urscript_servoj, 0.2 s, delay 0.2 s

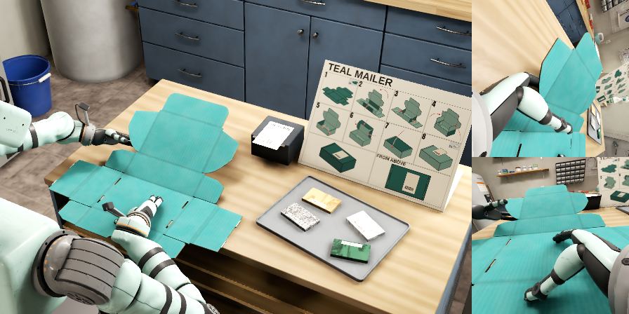R joints 30 33 -51 120 12 -68 133, 460 -10 10, 30 73 -61, 94 -34 6, 81, tips 14 -20 98, 18 98 99, 9 100 99. L joints 55 45 -50 68 139 -39 64, 634 112 76, 2 -100 4, -76 1 64, 81, tips 13 7 104, 17 -87 105, 4 -86 105. Torso joints 256. Base. Camera -512 -867 1178, 68 39 -62, 48 -88 -2
servoj([0.5207, 0.5751, -0.8916, 2.0900, 0.2104, -1.1909, 2.3147]) # right
rq_move(0) # right
set_thumb([0.014, -0.020, 0.098]) # right
set_index([0.018, 0.098, 0.099]) # right
set_middle([0.009, 0.100, 0.099]) # right
servoj([0.9627, 0.7859, -0.8727, 1.1804, 2.4304, -0.6820, 1.1157]) # left
rq_move(0) # left
set_thumb([0.013, 0.007, 0.104]) # left
set_index([0.017, -0.087, 0.105]) # left
set_middle([0.004, -0.086, 0.105]) # left
set_torso([0.256])
set_base([0.000, 0.000, 0.0000])

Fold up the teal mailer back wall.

servoj([0.5301, 0.5741, -0.8894, 2.0747, 0.2446, -1.1914, 2.3124]) # right
set_thumb([0.014, -0.019, 0.098]) # right
set_middle([0.002, 0.097, 0.101]) # right
servoj([0.7541, 0.8148, -0.6272, 1.4200, 2.4260, -0.7050, 0.7586]) # left
rq_move(2) # left
set_index([0.018, -0.085, 0.106]) # left
set_base([0.000, 0.000, 0.0003])
